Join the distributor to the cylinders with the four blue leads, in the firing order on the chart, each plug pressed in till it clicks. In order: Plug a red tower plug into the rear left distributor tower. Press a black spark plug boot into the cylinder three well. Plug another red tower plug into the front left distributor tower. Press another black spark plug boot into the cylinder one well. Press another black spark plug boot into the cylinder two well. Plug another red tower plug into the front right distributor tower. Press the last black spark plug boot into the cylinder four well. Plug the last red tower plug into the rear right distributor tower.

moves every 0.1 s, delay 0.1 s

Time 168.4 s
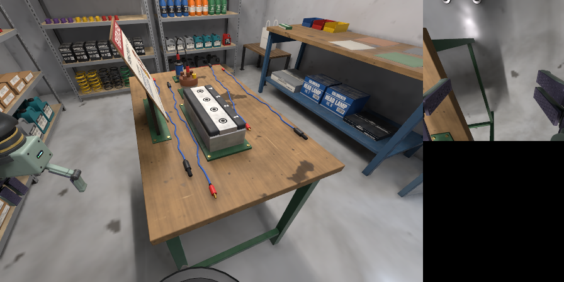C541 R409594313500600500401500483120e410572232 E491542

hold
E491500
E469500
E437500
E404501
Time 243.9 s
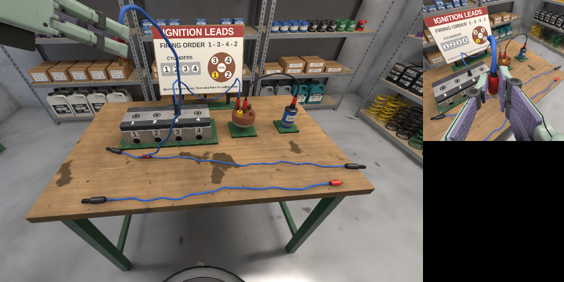C541 R461522338543549576587500451015e410564245 E494542

R526538530
R526536529500498500500
R529535530500497500500
R531534530501497500500
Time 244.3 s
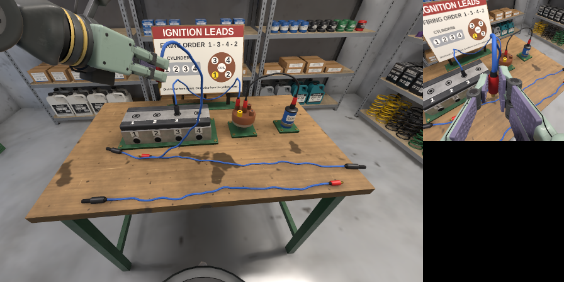C541 R473538351541550576588500453015e409569250 E494542

R532532529501497499500
R534530529502496499500
R535529529502495499500
R538527529503495499500
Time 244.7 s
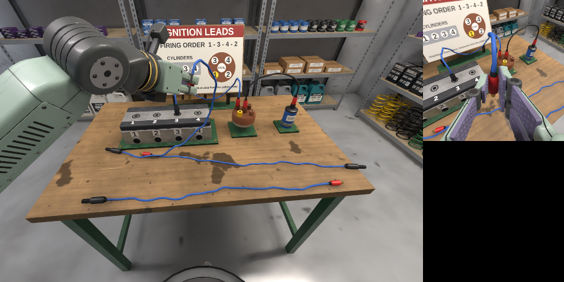C541 R488552364537549579591500458015e410566257 E494542

R539525529503494499500
R541523528504492499500e513479541
R542522528505490499500
R541520528505489498500
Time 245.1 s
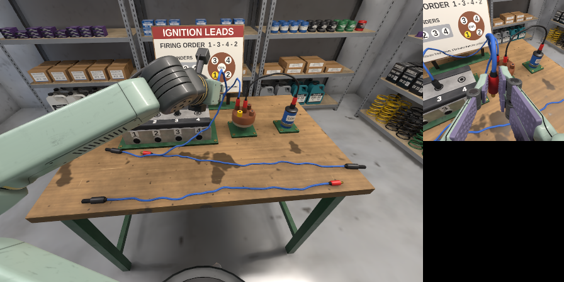C541 R505563377530545584594500467015e414558272 E494542

R542520528506487498500
R541520528507484499500
R539522530508481499500
R534523531509478499500
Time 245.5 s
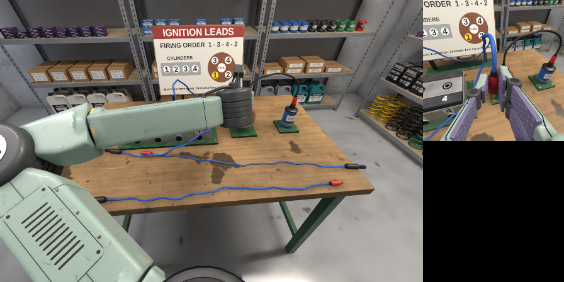C541 R523573389512537592599500487015e427552299 E494542

R525524531509477500500
R517525532509477501500
R507525536508479501500
R499523538506483501500
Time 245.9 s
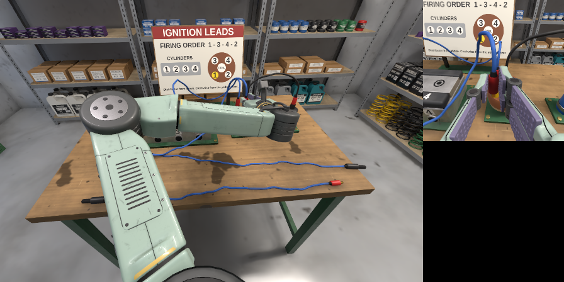C541 R533584403481525595598500520015e454553325 E494542

R494517532503489501500e525512515
R493510522e511506506
R495504511501499500500e502502501
hold
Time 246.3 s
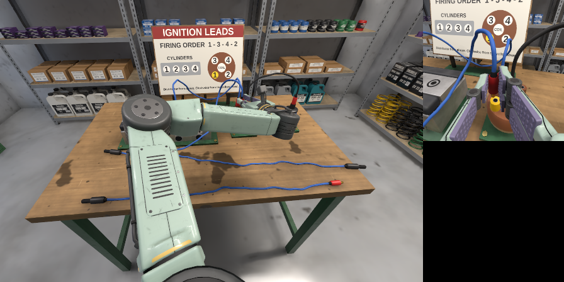C541 R531591415468521592594500533015e466559333 E494542

R498499501
hold
hold
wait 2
R499500501
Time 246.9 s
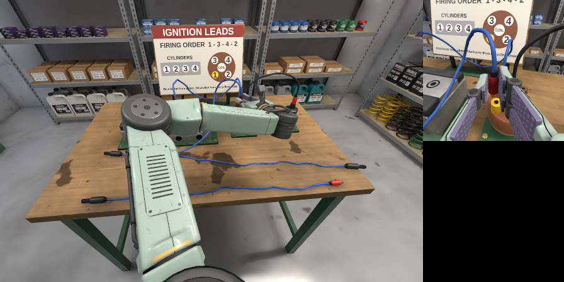C541 R531591416468521592594500533015e466559333 E494542

hold
hold
hold
R503504502
R505508503
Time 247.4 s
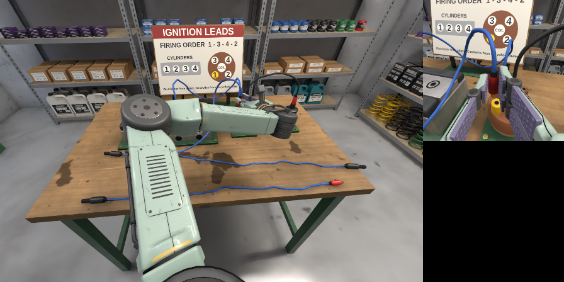C541 R531591416468521592594500533015e466559333 E494542

R504509503e506502503
R502508501500500499500e505497501
R500506500e504494500
R500507500e504495500
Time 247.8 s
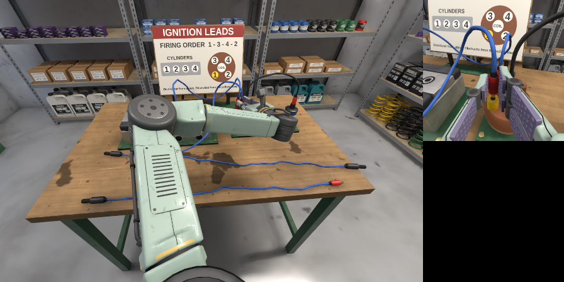C541 R532595417468521592594499533015e468559334 E494542

R500507500e504499501
R499507500e502502501
R500505500500500500500
hold
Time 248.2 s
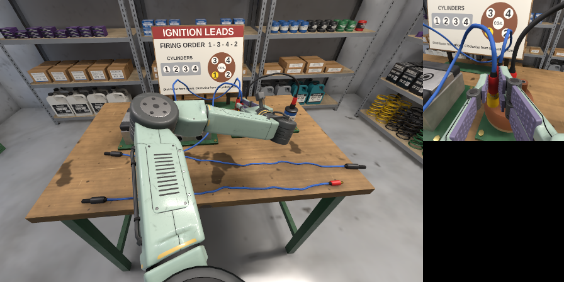C541 R532597417468520592594499533015e469558334 E494542

hold
hold
hold
hold
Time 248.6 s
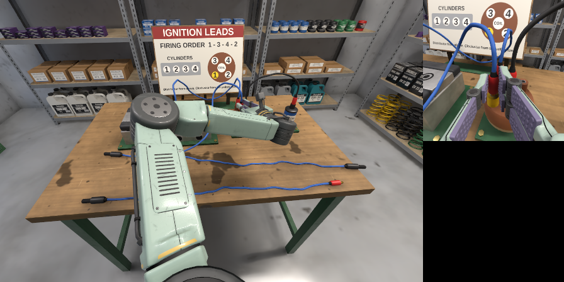C541 R532598417468520592594499533015e470559334 E494542

R500506500
R500510501498500500500
R500512501497500499500
R499513501
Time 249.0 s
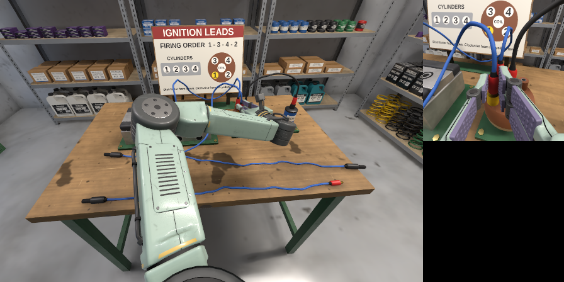C541 R532599417467521592594499534015e470559335 E494542

R500513501
hold
hold
hold
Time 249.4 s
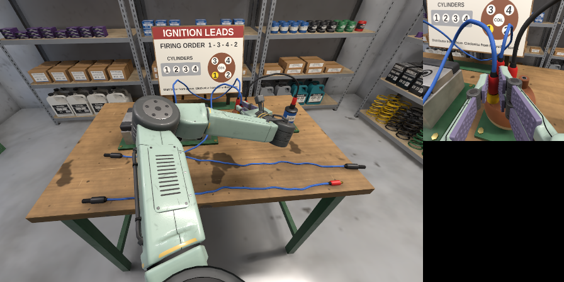C541 R532600417468520592594498533015e470560335 E494542

hold
R500504501498500500500
R500501500499500500500
R500499500500500500500
R500497500
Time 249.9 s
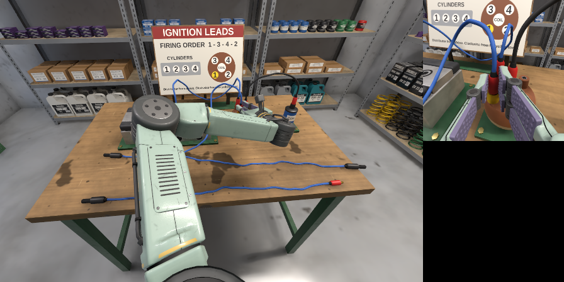C541 R532600417467521592594499534015e470560335 E494542

hold
hold
R500498500
R500499500501500500510
R500500500501500500509
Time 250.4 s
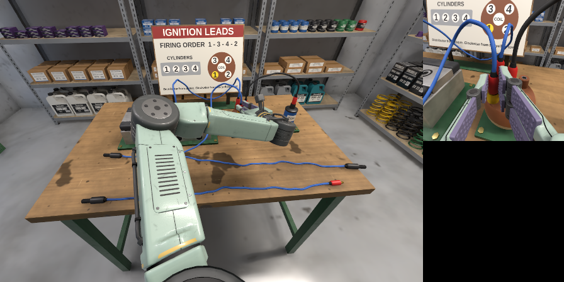C541 R532600417467521592594499534015e470560334 E494542

hold
hold
R501500497
R505497486
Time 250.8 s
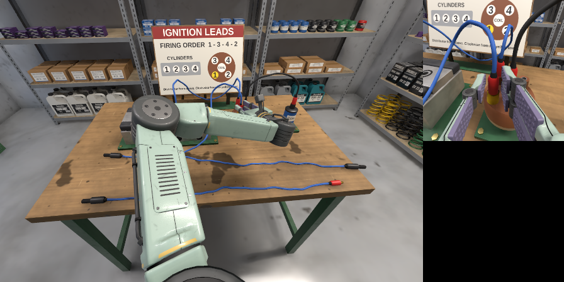C541 R532600417467521592594498534024e470560335 E494542

R506494476498501500515
R498486474491507499500
R486479478484514497500e453474470
R477479484480517497500e441480461
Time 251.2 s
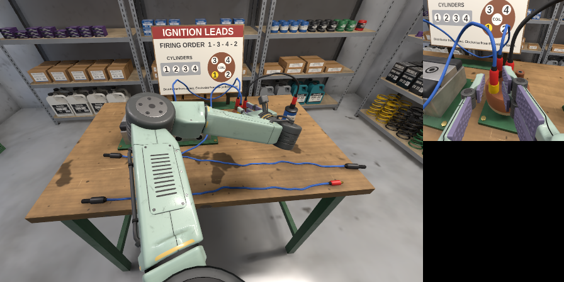C541 R533597409472526592596500529030e465557332 E494542

R474483489479518497500e441500462
R474488491480517498500e449506464
R473492490481517499500
R473498485482517500500
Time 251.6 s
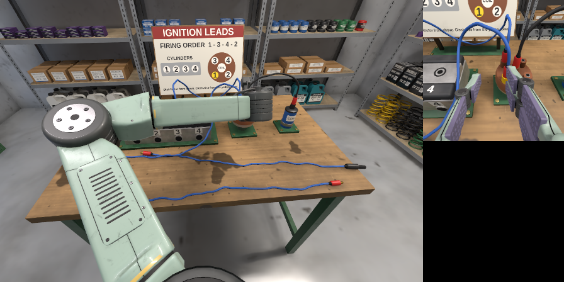C541 R523589403496553585600501504039e442553316 E494542

R472503481483517501500
R469508478483517502500
R466512475483517503500
R463516476484518504500
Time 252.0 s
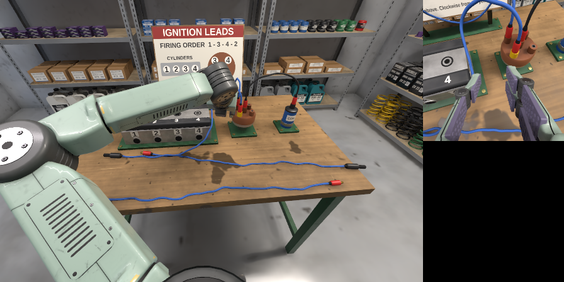C541 R510590395514574566598501478039e428555302 E494542

R458518478484519505500
R454519480485520506500
R451518484486520507500e489510484
R447517488487521508500
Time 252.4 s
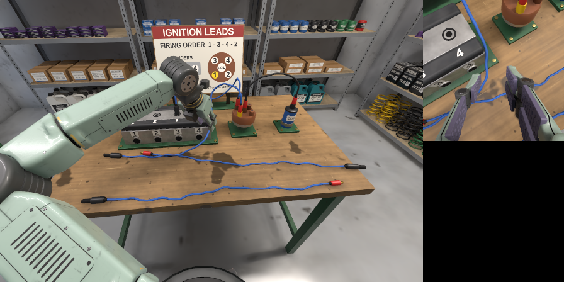C541 R493597385523587543588500452039e420562292 E494542

R446515492489521509500
R445514494490521510500
R445512496490521510500
R443511498491522511500
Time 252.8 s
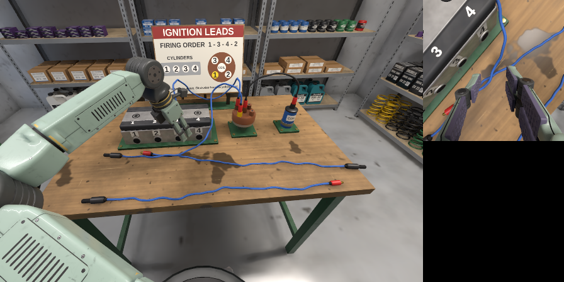C541 R470604381521595521569501427039e418565289 E494542

R444509500493522512500
R443508500494523513500
R442506501494523513500
R442504502495523514500
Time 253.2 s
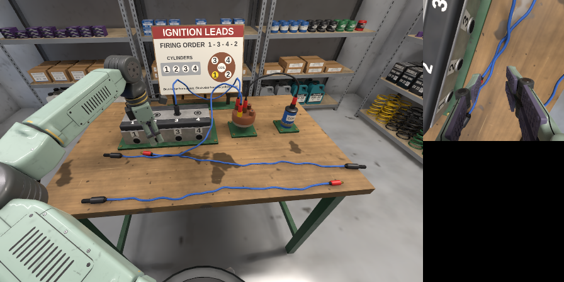C541 R445608380509599505540501408039e419564291 E494542

R442503502497524515500
R444504502498524515500
R448505502499521514500
R461508502500516510500
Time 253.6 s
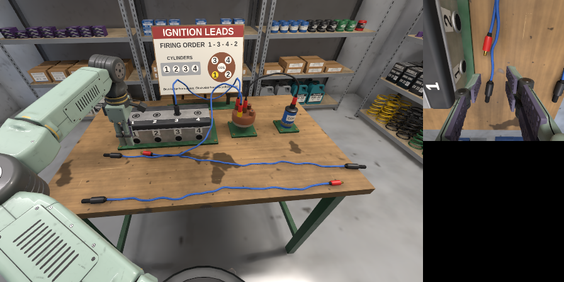C541 R421609381490599499505500400039e420562292 E494542

R475511501501510507500
R487508501
hold
R500500500
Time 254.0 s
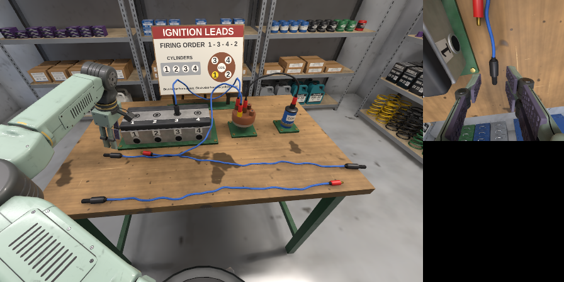C541 R409613382480598502489500401039e419562290 E494542

hold
R499502500500500500496
R498512500500499500500
R496523499500498500500
